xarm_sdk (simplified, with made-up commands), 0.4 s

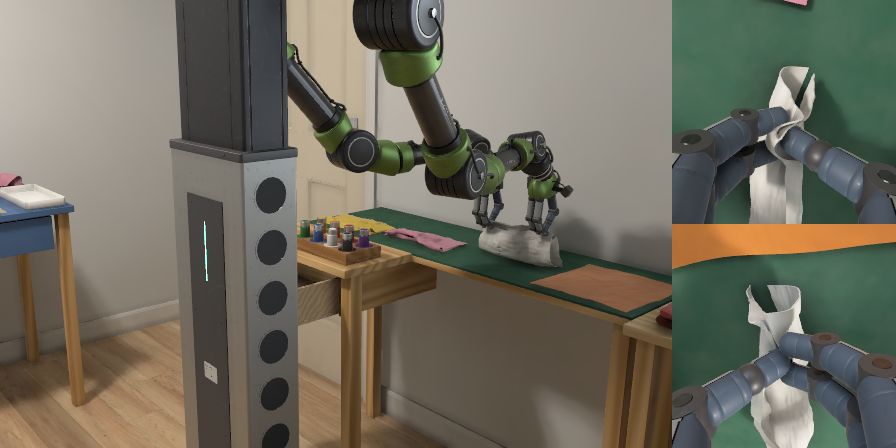R 731 -101 881, 9 0 -100, -100 3 -9, 0, tips 0 -5 140, 12 6 142, -12 3 144. L 738 75 865, 8 0 -100, 100 2 8, 0, tips 0 6 140, 12 -6 145, -12 -7 144. Base. Camera -815 -1128 1337, 62 74 -24, 77 -64 0
right.set_servo_cartesian([730.7, -100.9, 881.3, -175.1, 0.0, -91.8])
right.set_gripper_position(0)
right.move_thumb(0.0, -5.0, 140.3)
right.move_index(11.5, 5.7, 142.4)
right.move_middle(-11.5, 3.4, 144.3)
left.set_servo_cartesian([738.0, 74.9, 864.8, 175.4, 0.2, 91.2])
left.set_gripper_position(0)
left.move_thumb(0.0, 5.9, 139.9)
left.move_index(11.5, -5.6, 144.6)
left.move_middle(-11.5, -6.9, 144.0)
base.move(0.0, 0.0, 0.0)

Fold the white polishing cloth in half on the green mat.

right.set_servo_cartesian([701.4, -100.4, 859.8, -170.0, 0.1, -91.8])
right.move_thumb(0.0, 13.5, 129.2)
right.move_index(11.5, -5.8, 136.5)
right.move_middle(-11.5, -16.0, 133.6)
left.set_servo_cartesian([713.9, 75.1, 848.1, 170.3, 0.4, 91.2])
left.move_thumb(0.0, -11.1, 130.5)
left.move_index(11.5, 12.3, 135.0)
left.move_middle(-11.5, 10.8, 134.8)
base.move(0.0, 0.1, 0.0)
